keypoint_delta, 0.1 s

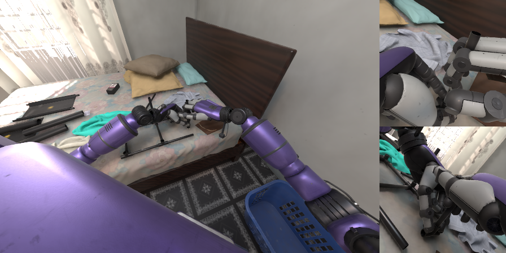R 23 605 628, -38 88 30, -68 -48 55, 0, tips 113 169 138, 43 146 186, 7 151 195, -23 140 188, -56 123 162. L -21 633 662, 75 67 -3, -1 -3 -100, 11, tips 29 -55 218, 30 -105 218, 12 -79 109, -17 -76 98, -40 -73 89. Camera 672, 0 72 69, 100 1 0

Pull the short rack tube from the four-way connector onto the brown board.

R500504502503502498503503498t499499502i496487495m503489495r500496497l501497497 L499517500496503507496503486t499487496i499507498m500500500r500500500l501499500
